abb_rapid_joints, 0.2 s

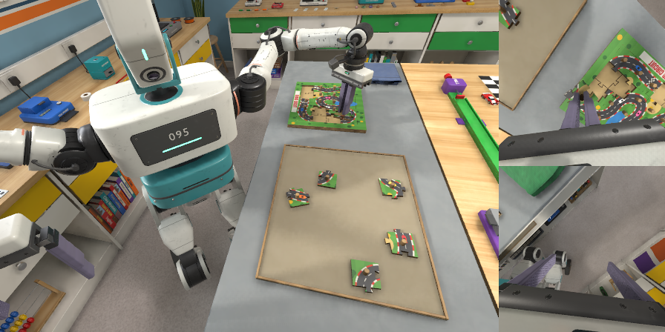R joints -7 126 28 116 130 -89 36, 342 -319 195, 0 0 -100, 0 -100 0, 128. L joints 84 140 -73 112 -81 100 -111, 81 603 85, 0 0 -100, -99 -10 0, 10. Torso joints 194. Base. Camera 654 -36 628, -65 27 -71, 45 89 -8
T_ROB_R: MoveAbsJ [-7.1,126.4,27.5,115.6,130.1,-88.9,36.5], vmax, fine, tool0;
T_ROB_R: g_MoveTo 128.0;
T_ROB_L: MoveAbsJ [84.2,140.2,-73.4,112.1,-80.6,100.2,-110.7], vmax, fine, tool0;
T_ROB_L: g_MoveTo 10.2;
Set_torso [194.4];
Set_base [0.0,0.0,0.0];

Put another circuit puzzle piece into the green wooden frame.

T_ROB_L: MoveAbsJ [84.1,140.1,-73.3,112.3,-80.7,100.2,-110.7], vmax, fine, tool0;
T_ROB_L: g_MoveTo 0.0;
Set_base [-0.4,0.0,0.0];
